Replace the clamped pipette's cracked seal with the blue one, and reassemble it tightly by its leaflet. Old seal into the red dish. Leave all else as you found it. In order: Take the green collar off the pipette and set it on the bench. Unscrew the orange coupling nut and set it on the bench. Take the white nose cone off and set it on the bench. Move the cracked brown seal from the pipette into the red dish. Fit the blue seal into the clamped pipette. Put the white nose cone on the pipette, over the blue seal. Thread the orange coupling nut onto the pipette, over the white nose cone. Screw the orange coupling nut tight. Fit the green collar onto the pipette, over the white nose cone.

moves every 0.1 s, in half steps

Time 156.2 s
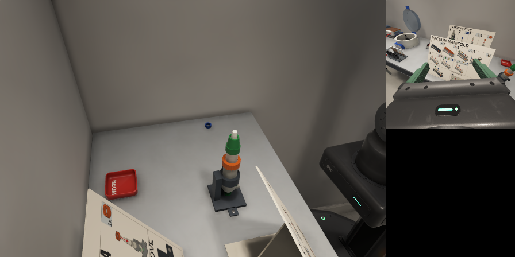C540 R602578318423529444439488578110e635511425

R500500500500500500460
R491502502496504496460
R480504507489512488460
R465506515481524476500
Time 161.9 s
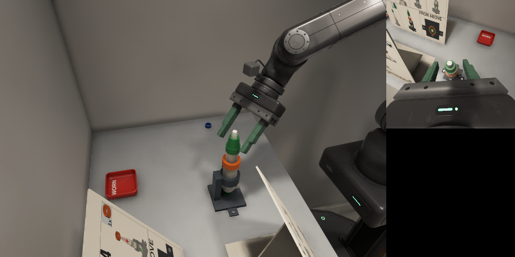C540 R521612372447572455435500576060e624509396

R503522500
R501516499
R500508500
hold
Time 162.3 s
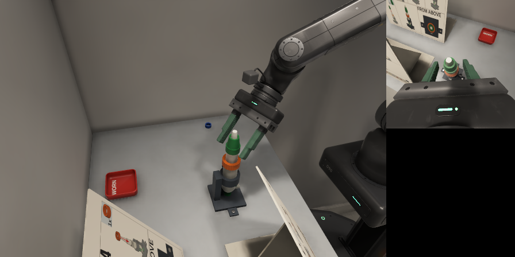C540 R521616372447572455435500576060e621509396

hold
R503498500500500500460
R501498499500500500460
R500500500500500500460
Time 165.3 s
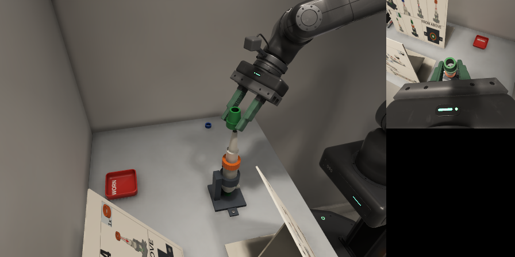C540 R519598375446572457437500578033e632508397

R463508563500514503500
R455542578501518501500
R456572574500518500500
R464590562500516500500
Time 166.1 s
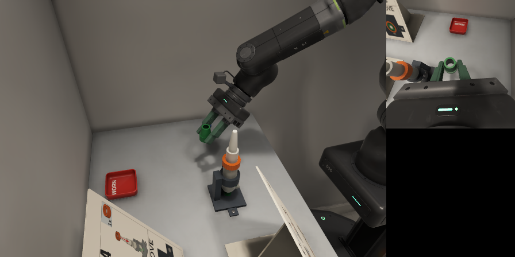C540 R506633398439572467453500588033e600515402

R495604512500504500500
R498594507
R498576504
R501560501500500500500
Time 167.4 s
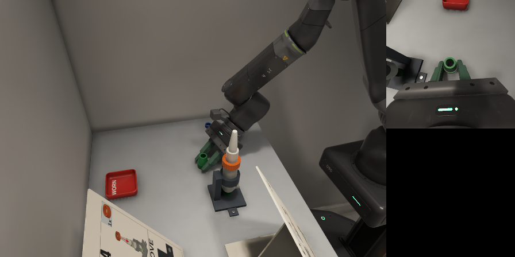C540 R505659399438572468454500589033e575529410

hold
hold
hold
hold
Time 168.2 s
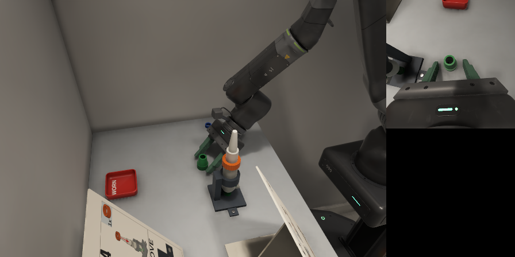C540 R507658400439572468454500589060e577528410

R566446511505498493500
R586436512505496490500
R592428504506496489500
R588424493508494485500
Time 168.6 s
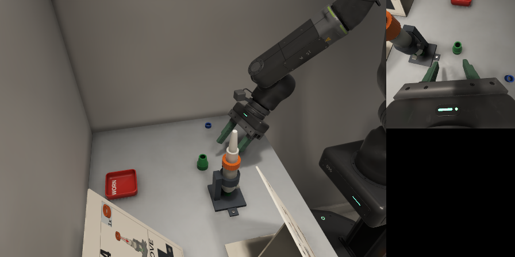C540 R525643402445578469451500587060e597517406

R575418476509494484500
R556416458511494482510
R525420435511492482500
R493430420511492482500
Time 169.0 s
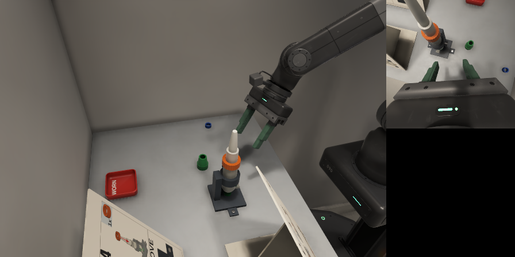C540 R534626391457586473446500584060e622509397

R465448416509494486500
R451468418508496490500
R450490432505496493500
R459508451502498496500
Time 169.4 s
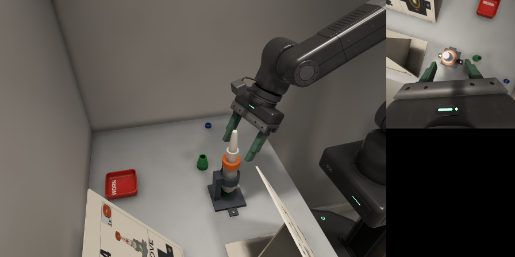C540 R524621375465591477444499583070e619510393

R476520473
R491524490
R499524499
R501522501500500500460
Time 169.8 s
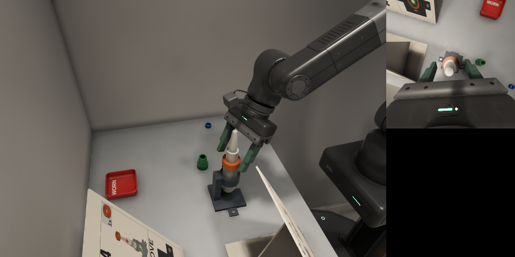C540 R522625372465591477444500583070e613511390

R501512501500500500460
R500502500500500500460
R503498500500500500460
R503498500500500500490
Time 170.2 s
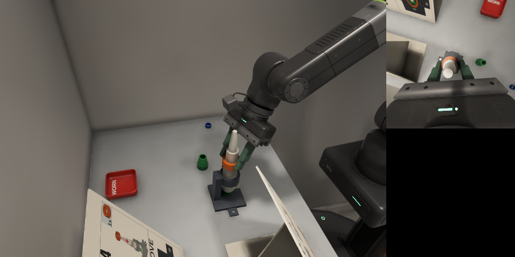C540 R522627372465591477444500583043e611512390

R503498500500500500490
R503498500500500500490
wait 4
R501498499500482500500
R503498497500460500500
R503498497500436500500
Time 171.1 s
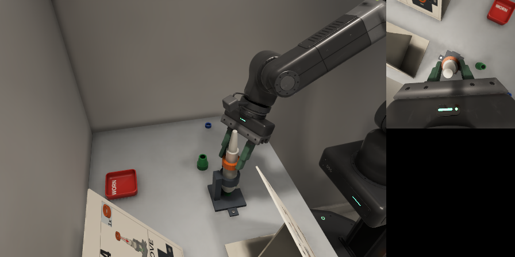C540 R522627372471591470429500570043e610512390

R503498497500418500500
R506498497500408500500
R506498497500402500500
R506498497499400499500
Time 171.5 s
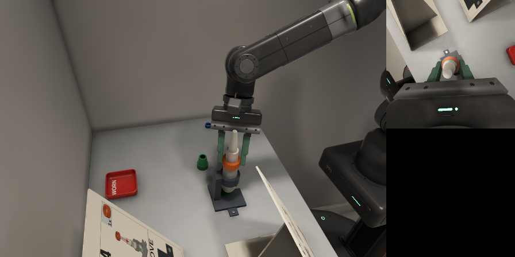C540 R522627372497591458400500507043e600515392

R507498499499400499500
R507496499500402500500
R507496499500402500500
R506496500499400499500
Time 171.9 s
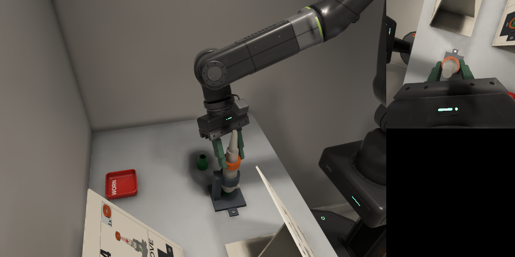C540 R523627372527591468422500437043e588521390

R507496502499400499500
R507496502500402500500
R505496503500402500500
R505496503500400500500
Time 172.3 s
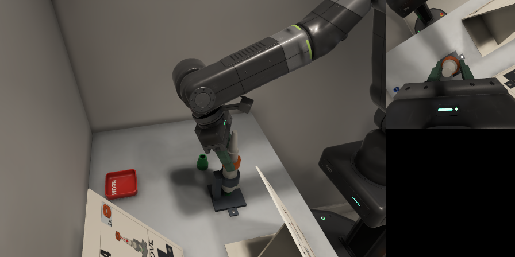C540 R523627373542591494486500401043e580527383

R505496503500400500500
R504496504500400500500
R504494504500402500500
R503494503501402499500
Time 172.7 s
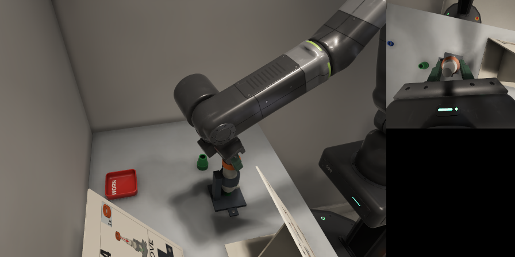C540 R523627373534591524558500418043e582527375

R501494504501400499500
R501494504500400500500
R500494503500402500500
R500494503501402499500
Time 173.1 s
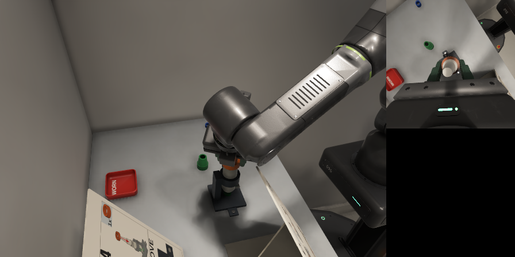C540 R523627374508591541598500480043e590523372

R500494503501400499500
R499494501500402500500
R500494500500408500500
R500492500500426500500
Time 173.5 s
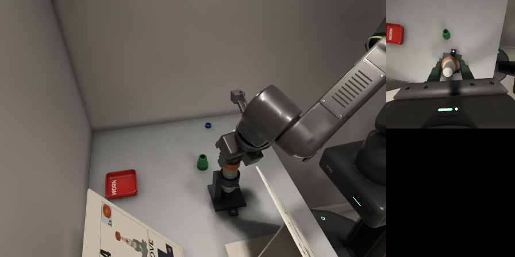C540 R522627374480591537588500548043e601517375

R500492500500448500500
R501492501500474500500
R501492501501492501500
hold
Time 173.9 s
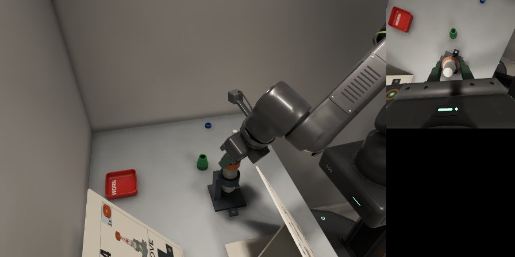C540 R522627374474591533578500562043e604515377

hold
R501492501500500500511
hold
hold
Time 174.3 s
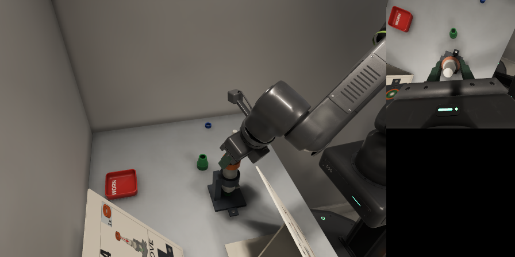C540 R522626374474591533578500562054e604515378

hold
R503500500503502500500
R503504500501518499500
R504506502500538500500
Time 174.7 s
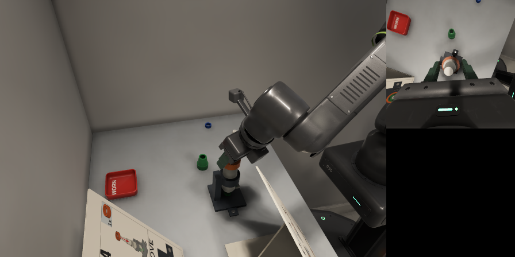C540 R522626374477591536584499555054e604516377

R504504504500568500500
R505502503500592500500
R506500500500606500500
R506500500500610500500
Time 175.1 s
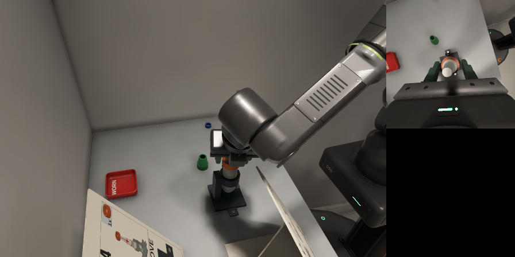C540 R523627374506591542599500487054e594521372

R506500500500610500500
R506498500500610500500
R507498499500610500500
R506498497500610500500
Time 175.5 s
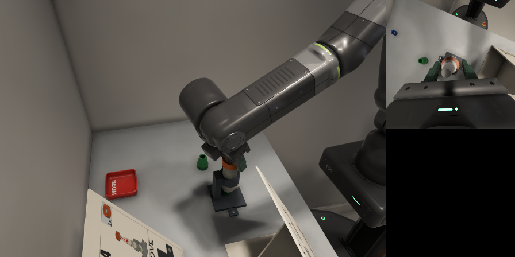C540 R524627373535591524557500418054e583527374

R503498497500610500500
R503498497500610500500
R503500497500612500500
R500498497500612500500
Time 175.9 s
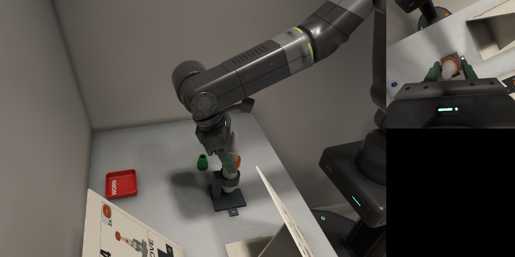C540 R524627372541591490476500403054e580527381

R499498496500610500500
R499498496500610500500
R500498497500610500500
R499498499500610500500
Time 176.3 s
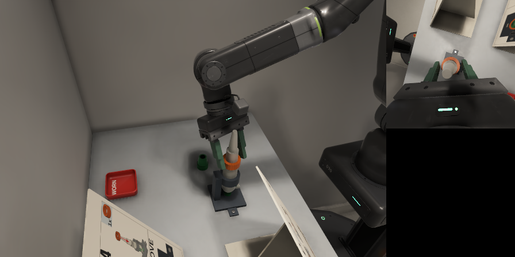C540 R523627372524591465417500444054e587521390

R499498499501610501500
R497498500501610501500
R497498500500610500500
R499498501500604500500
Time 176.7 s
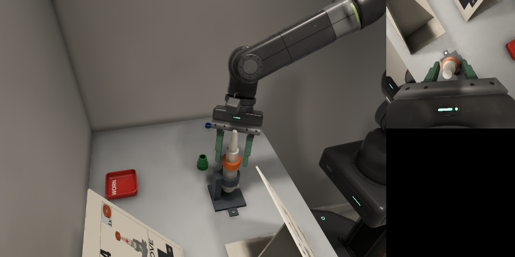C540 R522627372486591460406501534054e601515392

R500498503501582501500
R500498500500556503460
R500498500499530501460
R500500500500510500460
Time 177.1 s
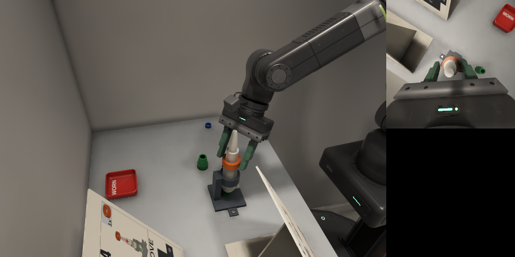C540 R522627372472590468424500565053e609512391

hold
R503498500500500500460
R503498500500500500490
R503498500500496500490
R503498500500482500490
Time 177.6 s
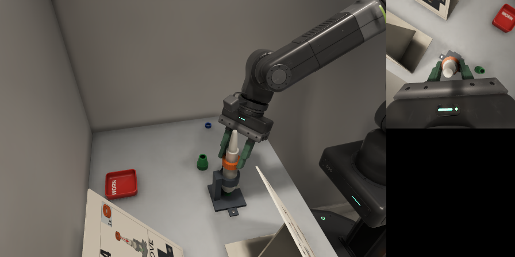C540 R522627372472591468424500565043e609512391

R504498499500466500500
R504498499501440499500
R506498497501418499500
R506498497500406500500
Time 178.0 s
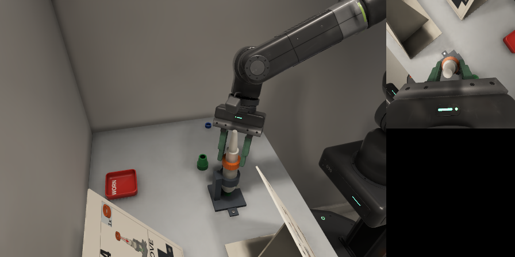C540 R522627372489591460404500527043e602514392

R507498499500402500500
R507498499500400500500
R506498500500400500500
R507498502500402500500
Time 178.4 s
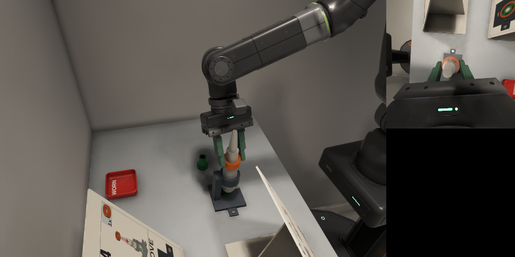C540 R523627372519591463411500454043e589520390

R507498502500402500500
R507496502500402500500
R505496503500402500500
R505496503500400500500
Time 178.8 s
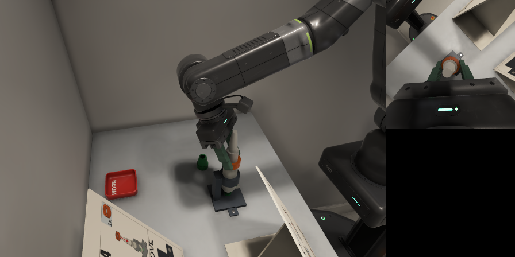C540 R523627372538591482458500409043e581526384

R504496504500400500500
R504496504500402500500
R503496503500402500500
R503496503500402500500
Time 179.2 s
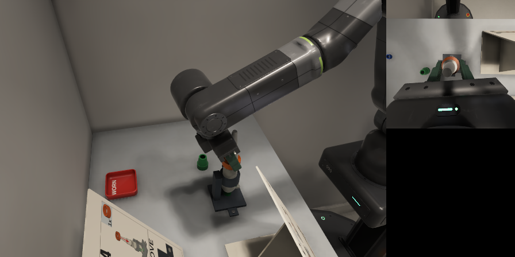C540 R524627373540591513531500405043e581527376

R501496504500402500500
R501496504500400500500
R500494503500400500500
R500494503500402500500
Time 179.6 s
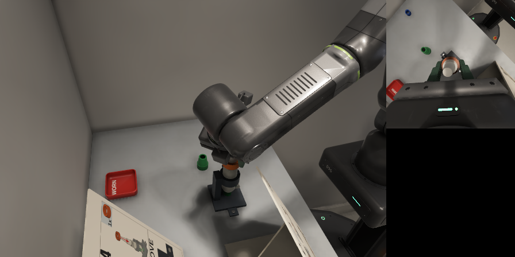C540 R523626374516591539592500461043e589524372

R499494501500402500500
R499494501500402500500
R500494500500402500500
R500494500500402500500
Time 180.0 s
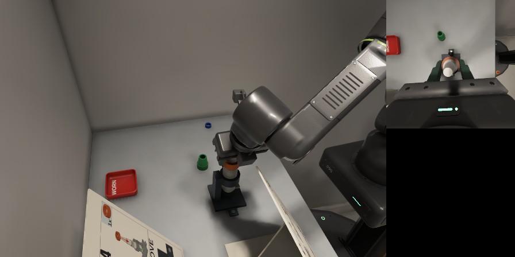C540 R522626374486591540594500533043e600518375

R499494499500406500500
R501494499500426500500
R501494499500450500500
R503494500500474500500
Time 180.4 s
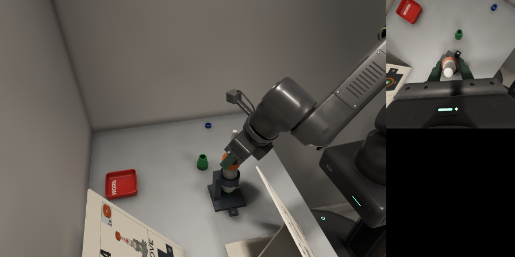C540 R522626373467591526562500578043e607514380

hold
hold
R503494500500500500511
hold
hold
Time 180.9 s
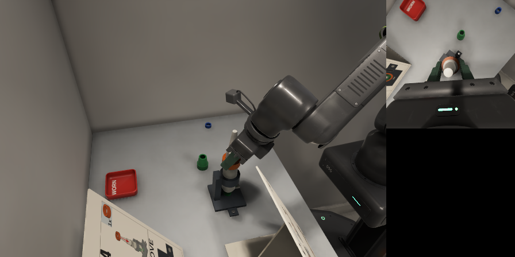C540 R522626373466591525559500581043e608514380

hold
R503496500500502500500
R501502501500518500500
R503506503500540500500
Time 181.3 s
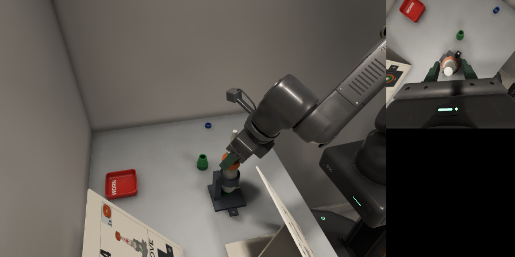C540 R522626373467591527563500577054e608514380

R503504503500568500500
R504500502500592500500
R505500503500606500500
R505500503500610500500
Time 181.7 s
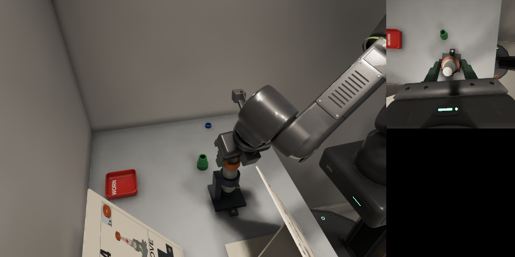C540 R522626374490591541597500524054e598519374

R505500503501610499500
R506500500501610499500
R507498499500610500500
R507498499500610500500
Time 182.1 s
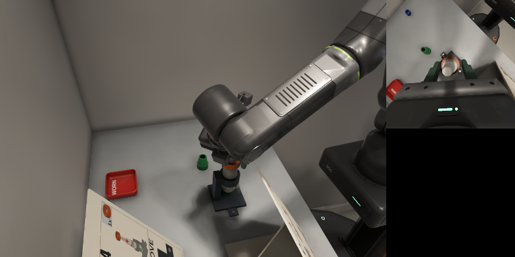C540 R523627373524591535583500444054e586525372

R504498499500610500500
R503500497500610500500
R503498497500612500500
R503498497500612500500
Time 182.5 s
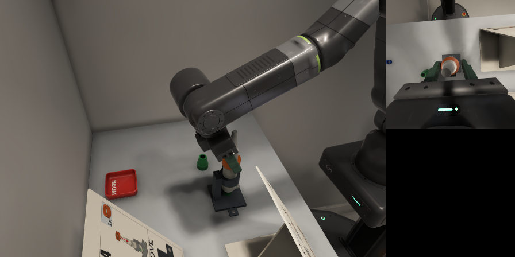C540 R524627373542591505512500401054e580528379

R503498497500610500500
R502498496500610500500
R499498496500610500500
R499498499501610501500
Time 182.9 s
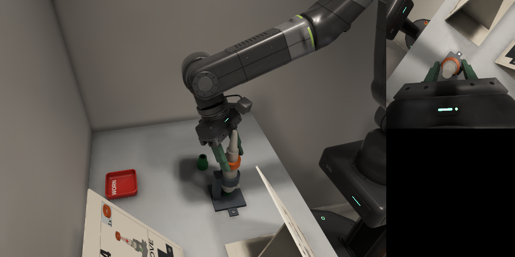C540 R524627372532590472434500425054e584524387

R499498499501610501500
R497498497500610500500
R497498500500608500500
R499498501500604500500
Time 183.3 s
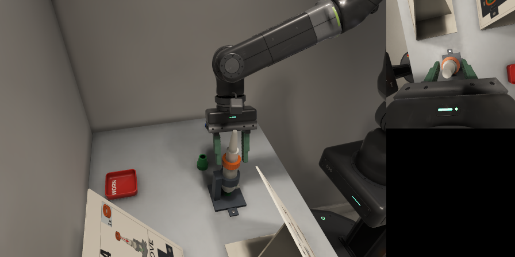C540 R523627372501591458400501498054e596517392

R500498500500582500500
R500498500501556501460
R500498500501530501460
R501498499499510501460
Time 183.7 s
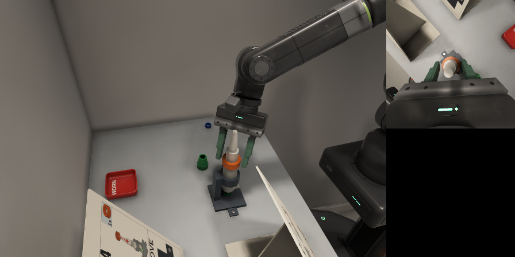C540 R522626372482591462410500543054e605513392

hold
R501500501
R503500500501500499490
R503500500501498499490
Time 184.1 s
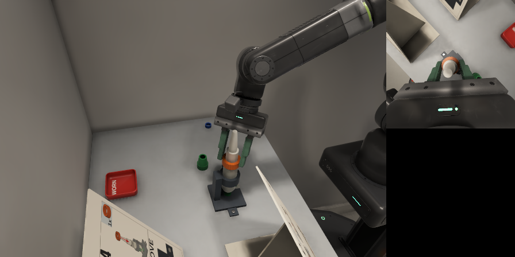C540 R522626372482591462410500543043e605513392

R503500500500484500490
R504500499500464500500
R506500500500438500500
R506500500500416500500
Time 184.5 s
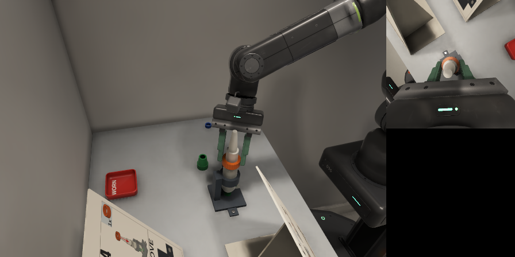C540 R522626372492591458402500518043e600515392

R506498500500406500500
R507498502500402500500
R507498502500400500500
R507498502500400500500
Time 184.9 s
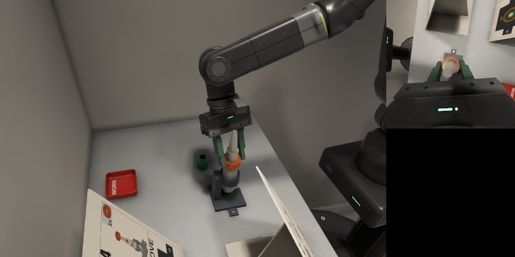C540 R523626372522591464415500447043e588521390

R505498503500402500500
R505498503500402500500
R505498503500402500500
R504498504500402500500
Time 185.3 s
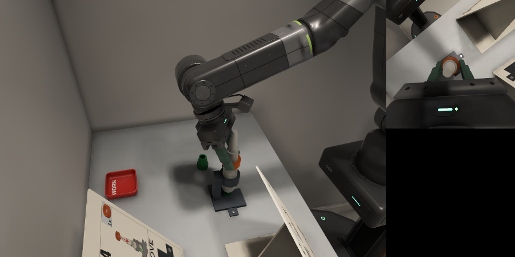C540 R524626372541591489474500403043e581526383

R504498504500402500500
R503496503500402500500
R501496504500402500500
R501496504500400500500
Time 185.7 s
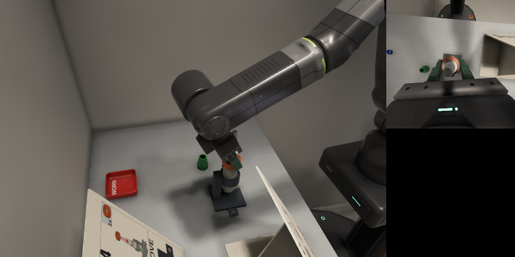C540 R524626373537591520547500412043e581527375

R500496503500400500500
R500496503500402500500
R500496503500402500500
R499496501500402500500
